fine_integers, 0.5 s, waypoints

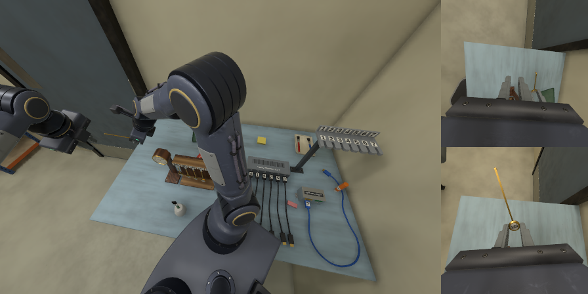R 538 -166 267, 53 22 -82, 56 -82 14, 23. L 553 -36 352, 32 -14 -94, 42 -87 27, 16. Base. Head -53 53. Camera 18 -59 740, 37 -48 -80, -79 -61 0
53785,-16630,26665,-28037,-9302,-9324,2337,55297,-3568,35161,28134,6877,4221,1572,0,0,0,-9165,9238

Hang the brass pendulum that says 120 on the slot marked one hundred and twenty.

53034,-11641,28564,-28377,-7061,-10082,28,58806,-5553,36281,28125,8964,3243,1572,-4,5,1,-9152,9233
